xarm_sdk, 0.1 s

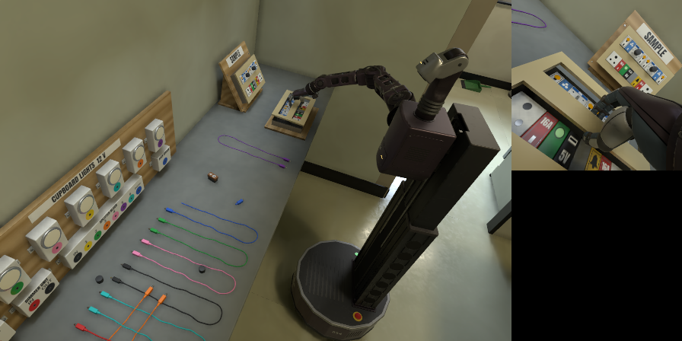R 465 -551 82, 6 0 -100, 99 -15 6, 25, tips 13 21 104, 20 59 106, 6 59 105, -9 36 47, -18 35 43. Base. Camera 454 966 1026, 8 -71 -70, -97 -21 10
arm.set_servo_cartesian([465.4, -551.4, 81.8, 176.7, -0.5, 81.5])
arm.set_gripper_position(268)
arm.move_thumb(13.0, 21.1, 104.0)
arm.move_index(20.4, 59.1, 105.6)
arm.move_middle(5.5, 59.1, 105.0)
arm.move_ring(-8.5, 36.4, 47.2)
arm.move_little(-18.4, 35.3, 42.8)
base.move(0.0, 0.0, 0.0)

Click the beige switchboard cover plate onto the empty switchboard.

arm.set_servo_cartesian([461.5, -552.2, 76.9, 173.4, -1.0, 81.6])
arm.set_gripper_position(112)
arm.move_thumb(14.8, 37.9, 99.1)
arm.move_index(19.5, 51.1, 103.9)
arm.move_middle(4.6, 51.7, 101.8)
arm.move_ring(-8.7, 36.2, 46.9)
arm.move_little(-18.0, 34.8, 42.7)
base.move(0.1, 0.2, 0.0)
